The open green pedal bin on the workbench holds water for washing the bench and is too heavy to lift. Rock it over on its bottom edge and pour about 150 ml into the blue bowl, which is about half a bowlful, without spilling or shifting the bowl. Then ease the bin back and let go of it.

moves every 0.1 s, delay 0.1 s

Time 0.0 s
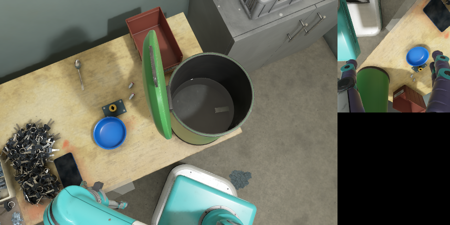C579 R457677227500600500407500536106t500437622i510562623m490562623e518617205

hold
R500502500
R500507500e500507500
R500514500e500515500
R500520500e500520500
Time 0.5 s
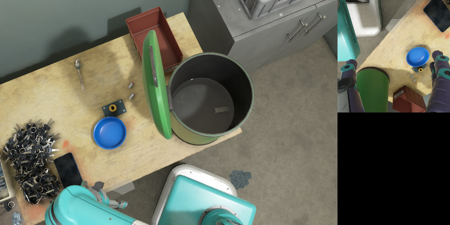C579 R457679227500600500407500536106t500437622i510562623m490562623e518618205

R500524500e500521500
R500524500e500521500
R501523500e500521500
R501522500e500521500
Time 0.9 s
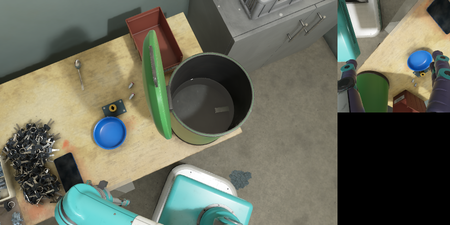C579 R456689227500600500407500536106t500437622i510562623m490562623e518627205

R500521500e500521500
R500520500e500521500
R500521500e500521500
R500519500e500521500
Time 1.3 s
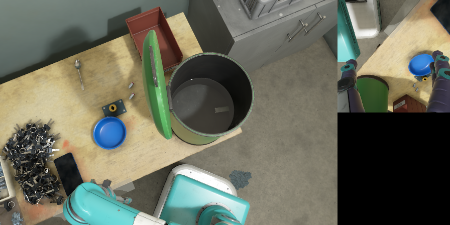C579 R457699227500600500407500536106t500437622i510562623m490562623e518636205

R500520500e500521500
R500521500e500521500
R500520500e500521500
R500515500e501521500
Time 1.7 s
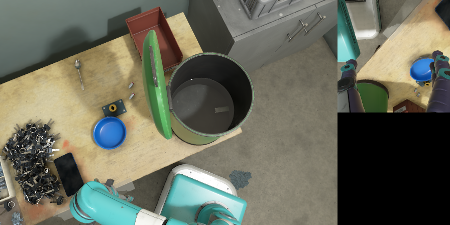C579 R457708227500600500407500536106t500437622i510562623m490562623e518645205

R501508500e501514500
hold
R500500500
hold
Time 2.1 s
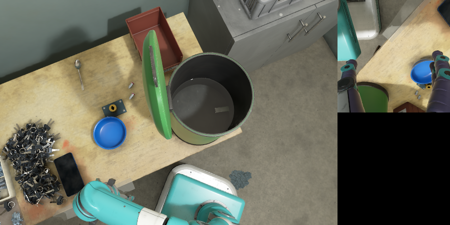C579 R457710227500600500407500536106t500437622i510562623m490562623e519651205

hold
hold
R505497498500501501500t500508500i500492500m500492500
R511492496500503502500t500512500i500488500m500488500
R523484493501507504500t500511500i500489500m500489500
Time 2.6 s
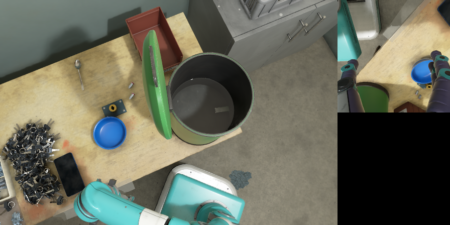C579 R458710227499600500407499537102t500441623i510558624m490558624e520651205

R532477490502510506500t500509499i500490499m500490499
R538473491502511506500t500507499i500490499m500490499
R539473495501511506500t500506500i500489500m500489500
R540473499501512507500t500506500i500488500m500488500
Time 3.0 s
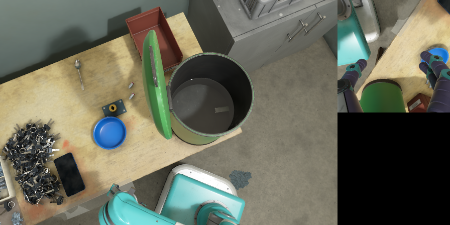C579 R472700223490599503414490550077t500453622i510544623m490544623e536647199

R540473502502512507500t500507500i500488500m500488500
R539473506502512506500t500507500i500495500m500495500
R538474510501513506500t500508500i500495500m500495500
R538475514502513506500t500508500
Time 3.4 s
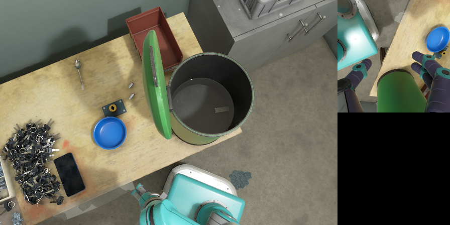C579 R488688225480598508426479564059t500460622i510533623m490533623e554647190

R537476516502512506500t500501500i500499500m500499500
R535478518502512506500t500505499i500492499m500492499
R532481520502511506500t500503500i500498500m500498500
R529482521502510505500t500508499i500495499m500495499
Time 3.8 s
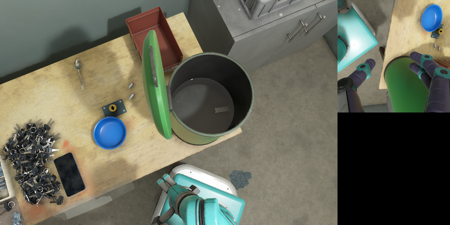C579 R504678232472595515441471575048t500466622i510529623m490529623e559650179

R527483521502510505500t500502500i500502500m500502500
R526485523502510505500t500501500
R527485525502510505500
R527485529502511506500
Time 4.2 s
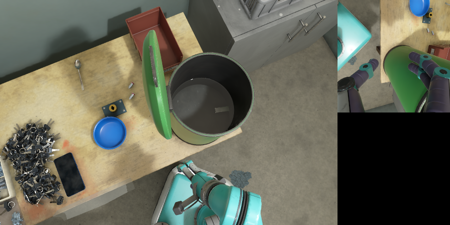C579 R515671241466592522456464582045t500470622i510529623m490529623e551650173

R528485532502512506500
R528486534502513506500
R528487536502513507500
R527488538502513507500
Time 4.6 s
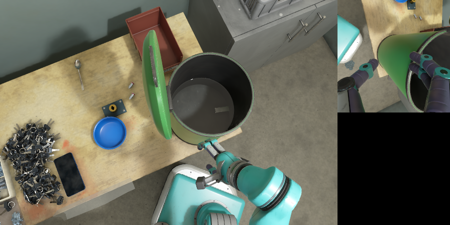C579 R527664255461587530475459587046t500470622i510529623m490529623e542648180

R525489539502513507500
R523490539503513507500
R522492540503513508500
R520494541503513508500
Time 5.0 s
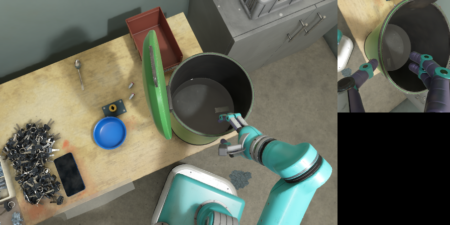C579 R537660272459582540496455589046t500470622i510529623m490529623e543646193

R519496542502513508500
R516497542503514508500
R514499541503514508500
R511502541503514508500
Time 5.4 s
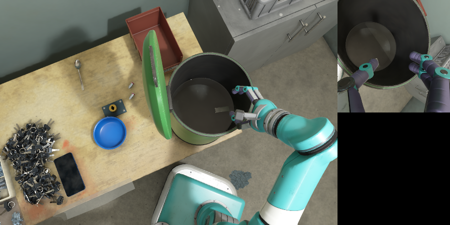C579 R544658289458576550519453586046t500470622i510530623m490530623e547647206

R509504541503514508500
R506506539503515509500
R504509537503515509500
R500512535503512507500
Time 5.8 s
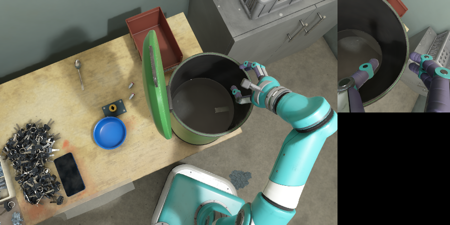C579 R547660306461569561542455579046t500470622i510530623m490530623e550649215

R497513532502509506500
R496511523502506503500
R497507513
R498503505
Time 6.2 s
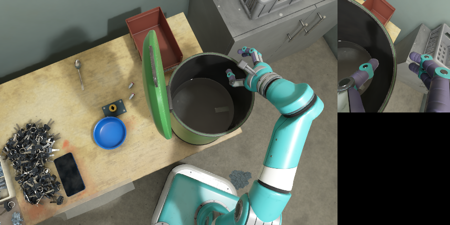C579 R546664318463565567554456572046t500470622i510530623m490530623e550651220

hold
hold
hold
R501505501t500502500i500498500m500498500
R502512502t500507499i500495500m500495500
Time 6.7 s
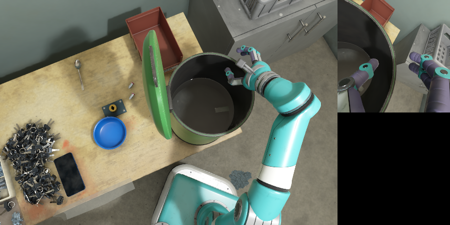C579 R546665318464565567554456572046t500470622i510530623m490530623e550651221

R503518503t500502500i500498500m500498500
R503522504t500510498i500492499m500492499
R503523504t500502500i500497500m500497500
R502521503t500504500i500497500m500497500
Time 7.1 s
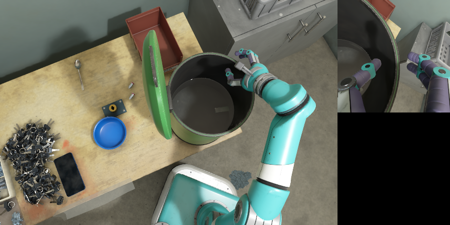C579 R547672320463564567554456572037t500475621i510526623m490526623e550650220

R502514502t500511497i500491498m500491498
R501507501t500500501i500499500m500499500
R501503501t500509498i500492499m500492499
R500501500t500496502i500501501m500501501
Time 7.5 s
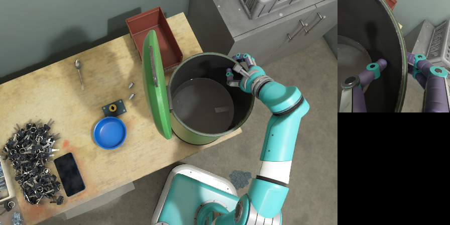C579 R548679321464564567554456572022t500483620i510519622m490519622e550650220

Rt500505499i500496500m500496500
Rt500500502i500499501m500499501
Rt500502501i500497501m500497501
Rt500502501i500497501m500497501
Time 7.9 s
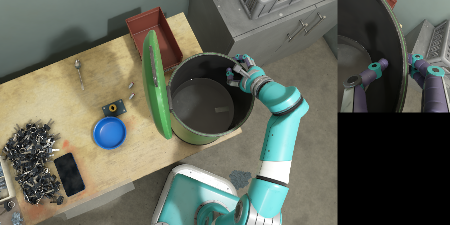C579 R548679321464564567554456572018t500484622i510516623m490516623e550650220

Rt500504500i500496500m500496500
Rt500504500i500495500m500495500
Rt500504500i500495500m500495500
Rt500504500i500499500m500495500
Rt500504500i500501500m500495500
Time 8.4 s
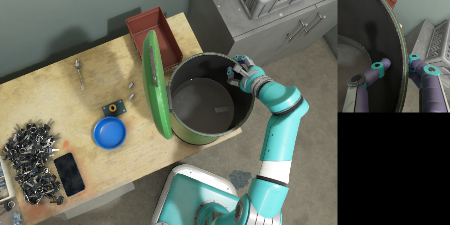C579 R548679321464564567554456572009t500488622i510513623m490512623e550650220

Rt500504500m500495500
Rt500504500m500495500
Rt500500499i500498499m500499500
Rt500509495i500491496m500493496
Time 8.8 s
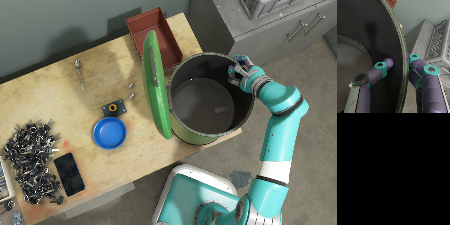C579 R548679321464564567554456572003t500492622i510514624m490507624e550650220

Rt500518489i500484493m500486492
Rt500523485i500480491m500481489
Rt500522486
Rt500521487
R500499500500499500500
hold
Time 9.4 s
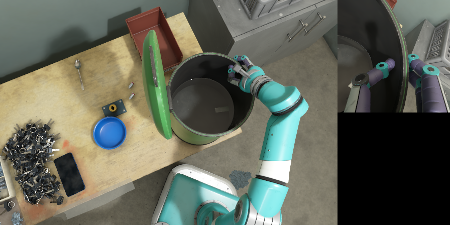C579 R548679321464565567554456572000t500495620i510511622m490505622e550650220

R500499499500500500500
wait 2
R501499500
R503499500500501500500
R507498501501503499500
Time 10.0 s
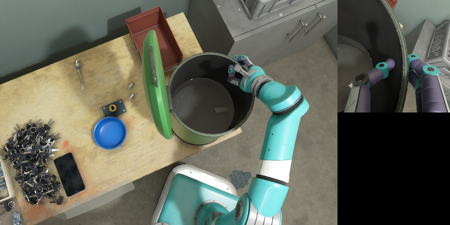C579 R548679321463565567554456572000t500495620i510511623m490505622e550651220

R513497503502505499500
R520496504503506497500
R527495506505508495500
R529496505507509494500t500525484i500484491
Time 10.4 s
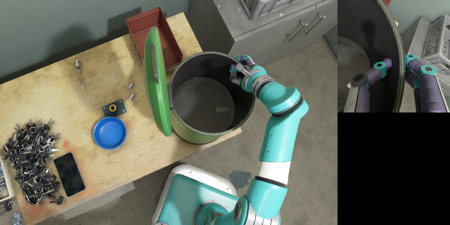C579 R551678322469564570558454567000t500491622i510508622m490501621e550650220

R528497503508509493500
R527497501508509492500
R527497500508510492500m500488493
R527497500506510494500
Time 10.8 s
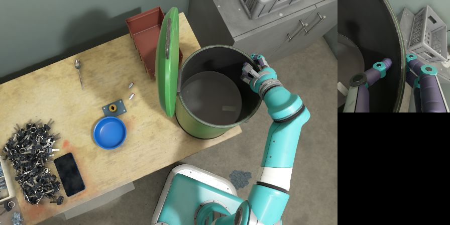C579 R561678323485559579561442555000t500490622i510509623m490500621e550649216

R527497501503509496500
R527497501502508497500i500481489m500488492
R525497501502508497500
R521497501502506498500
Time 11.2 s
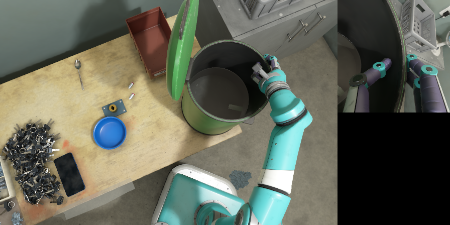C579 R570678323497557582565439545001t500490622i510510623m490500621e550649215

R517497501502504498500
R513497501t500527484i500482490
R510497501
hold
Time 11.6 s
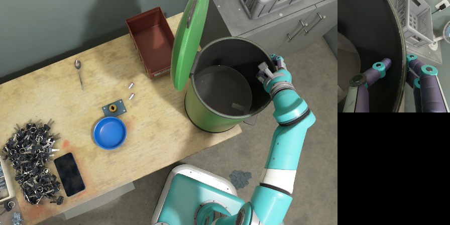C579 R574678323501557582567439542001t500490622i510510623m490500620e551649215

hold
hold
R505497500501506498500
R503496499501510498500
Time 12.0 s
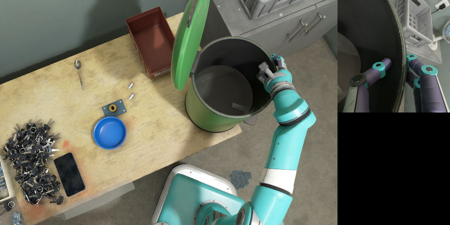C579 R574678323502557582568439541001t500490622i510510623m490500620e551649215

R497495497502507497500
R491493495503502496500
R483489491503500495500m500486491
R476484487504499495500
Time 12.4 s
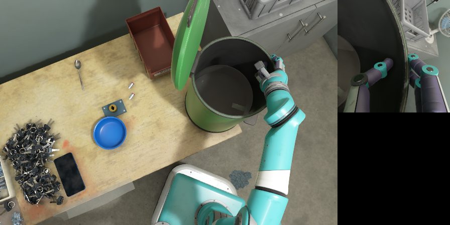C579 R574678323511556582569437534000t500493621i510513624m490503622e549648213

R471480485504499494500
R472480485504499493500t500520487
R476479485505500493500
R480478484505501493500
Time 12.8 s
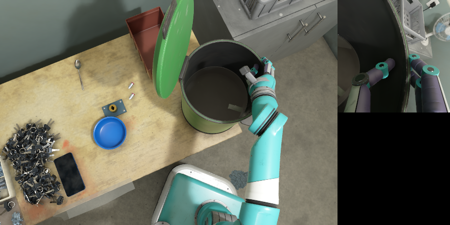C579 R564674319514553584565431532000t500494621i510513625m490504622e545647206

R484479483504502493500
R487481483504503493500
R489482483505504494500
R488483483505504495500
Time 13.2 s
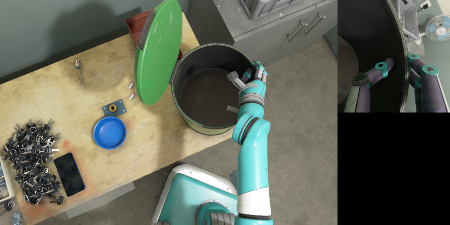C579 R559670314522549584560425528000t500493621i510513624m490503622e544646200

R487483483504505494500
R485483482504505493500
R483484482504505493500
R481484481504506493500
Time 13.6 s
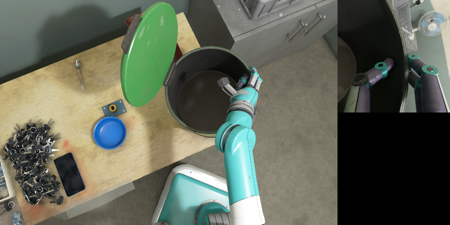C579 R555667309532545583557420521000t500493621i510513624m490503622e543646196

R476483482504506493500
R470483482504506494500
R464484484503503497500
R461485486501501501500
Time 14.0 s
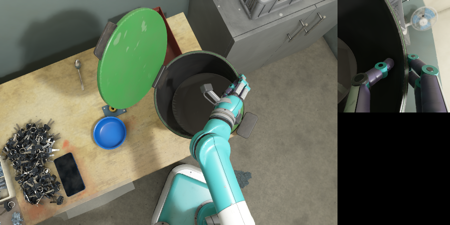C579 R545663302543540581553416513000t500493621i510512624m490503622e544646194

R460487488500500505500
R461490489499500507500
R463492490498499509500
R464494491498499511500i500482491m500481489
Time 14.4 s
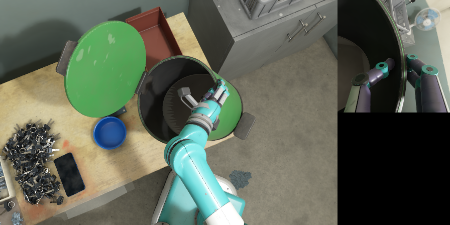C579 R530659298540545580560421514000t500495620i510510623m490505623e542646197

R466496492498499512500
R468498493497499512500m500479488
R469499494497499512500
R469501494497500512500i500486493m500478487
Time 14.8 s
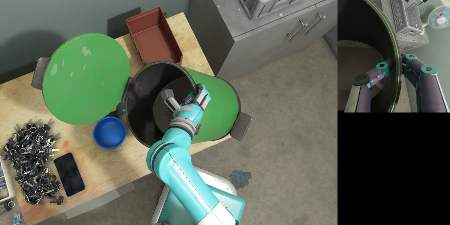C579 R517658294531553579573433517000t500495620i510508622m490507623e540646201

R469502494497500512500
R468504494497499511500i500488494m500476486
R468506495497499509500
R469507495498500507500i500490495
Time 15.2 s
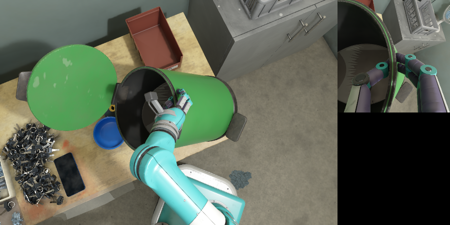C579 R504658291522560577582446519000t500495621i510506621m490508622e536647204

R471508496499500505500i500492496m500477488
R475509497
R480509498499500500500t500522485i500494498m500477489
R484509499500500499500
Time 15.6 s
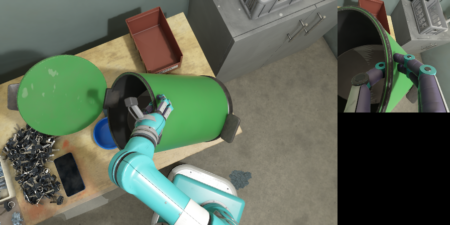C579 R493660288519562576584450519000t500494621i510505621m490510622e531648206

R487508501500500499500t500523485i500496499
R491507501500500499500
R495506502
R498506503499500500500
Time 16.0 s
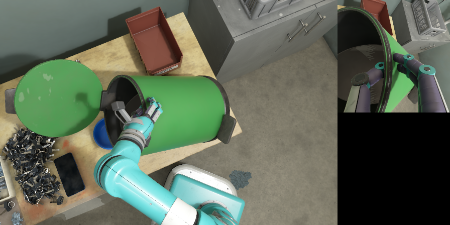C579 R487662287521560577582446519000t500493621i510505621m490510622e526649208

R500505504t500524484i500497499m500476488
hold
R502504503
hold
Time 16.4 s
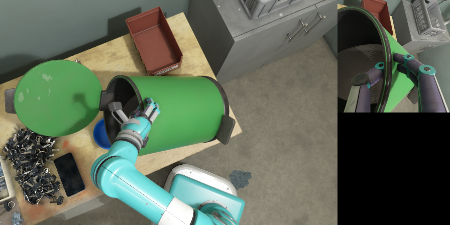C579 R486662287522560577582446519000t500493621i510505621m490510622e525650209

Ri500498499m500475487
hold
hold
hold
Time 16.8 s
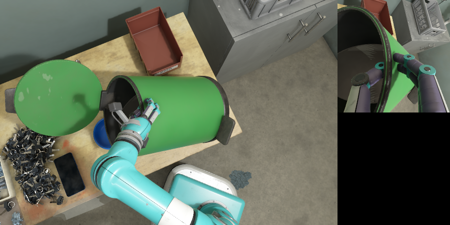C579 R486662287522560577582446519000t500493621i510505621m490510622e525650208

R502504504t500524483i500499500
R500504504500500501500
R498505504500501500500
R497505503
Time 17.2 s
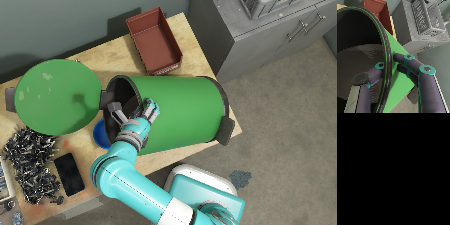C579 R485663287523560577582445519000t500493621i510505621m490510622e525650209

R497506503500500500500
R497506503500500499500
R497506503
R496506503500501500500i500500501
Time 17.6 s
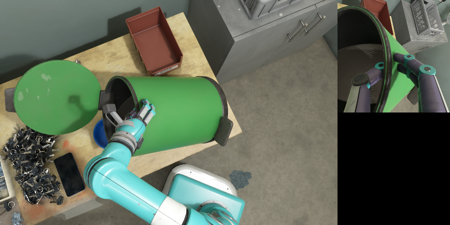C579 R483663286525559577580443518000t500493621i510505621m490510622e522650209

R497506504500501499500
R497506504
R497506503500500500500
R497506503500500500500
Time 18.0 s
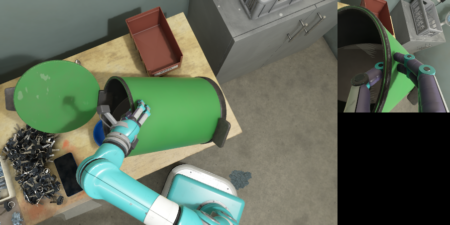C579 R480665286527558577579441517000t500493621i510506622m490510622e519652210

R497506504500500499500
R498506504500501499500
R499506504500501500500
R499505504500500500500t500525482
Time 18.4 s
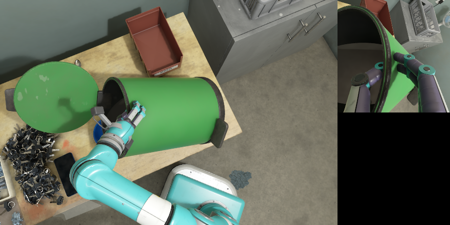C579 R477666286529556577577438516000t500493621i510506622m490509622e516653211

R500505504500500500500
R501505504
R501504504500501501500
R503504504t500524485i500486491m500479491
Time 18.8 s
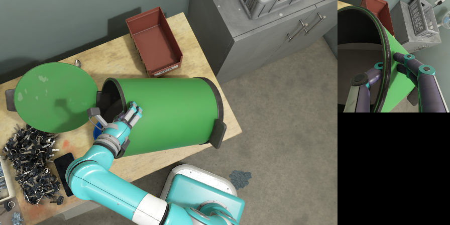C579 R475667285530555578576436516001t500493621i510506622m490509621e514654212

R503503504500500501500
hold
Ri500490494
hold
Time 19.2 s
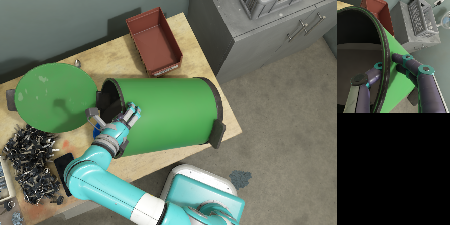C579 R474667285531555578575436515000t500492622i510503620m490509621e513655212

R505502504
hold
hold
hold
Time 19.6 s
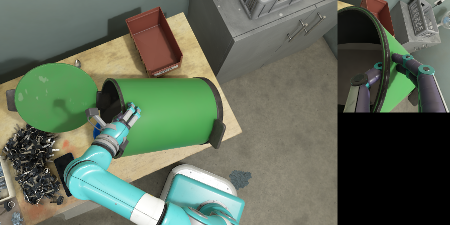C579 R474667285531555578575436515000t500492622i510503620m490509621e513655212

hold
R504502504
R503503503500500500500
hold
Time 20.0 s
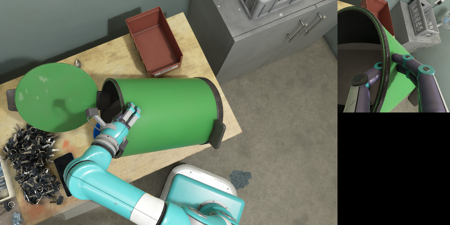C579 R474668285531555578575436515000t500492622i510503620m490509622e513655212

hold
hold
hold
hold
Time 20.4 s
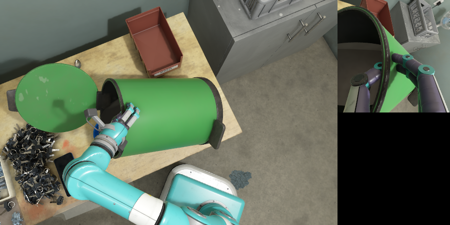C579 R474668285531554578575435515000t500492622i510503620m490509622e513655212

R505502504
R504502504t500525484i500491495m500479491
hold
hold
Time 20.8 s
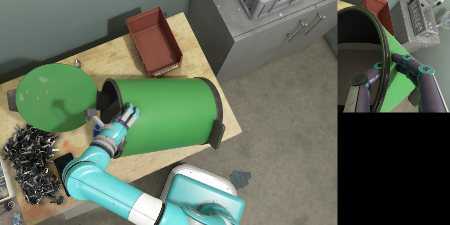C579 R473668285531555578575435515000t500492622i510503620m490509622e512655212

hold
hold
hold
hold
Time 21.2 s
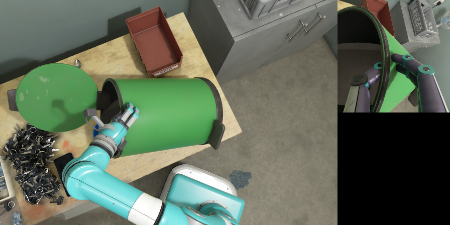C579 R473668285532554578575435515000t500492622i510503620m490508622e512655212

hold
Ri500492496
hold
hold
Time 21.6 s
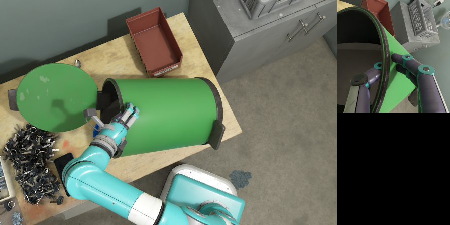C579 R473668285532554578575435515000t500491622i510503620m490508622e512655212

hold
hold
hold
hold
